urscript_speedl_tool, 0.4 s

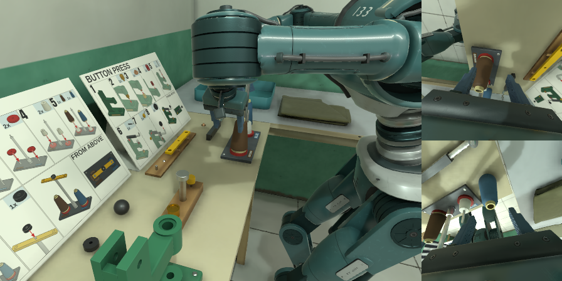R 151 300 1028, 39 89 -24, 52 0 85, 70. L 61 318 729, 16 91 39, -92 0 39, 63. Base. Camera 445, 1 45 89, 100 -3 0

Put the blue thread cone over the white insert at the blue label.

speedl(in_tool([0.000, 0.000, 0.000, 0.00, 0.00, 0.00]), a=5) # right
rq_move(92) # right
speedl(in_tool([0.215, 0.080, -0.054, -0.37, 0.24, -0.98]), a=5) # left
rq_move(122) # left
set_base([0.000, 0.000, 0.000])
